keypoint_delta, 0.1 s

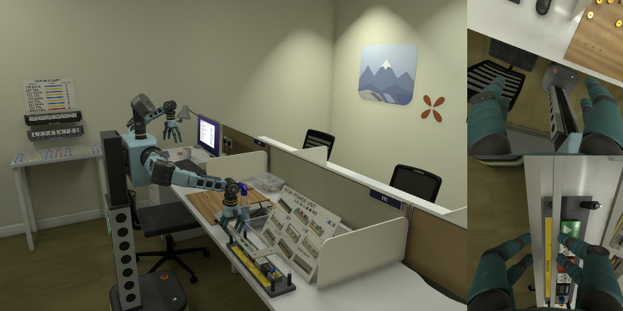R -22 797 1459, 2 100 1, 90 -2 43, 33, tips 19 -25 130, 19 24 131, -19 24 131, -19 -25 130. L -417 545 2248, 0 100 1, 71 1 -70, 112, tips 19 66 131, 19 -66 131, -19 -66 131, -19 66 131. Base. Camera 1672, -1 28 96, 100 2 0

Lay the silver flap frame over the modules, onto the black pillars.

R537501454513500504486501490t500527489i500459477m500459477r500540478 L499500500501500500501500500 B500500500
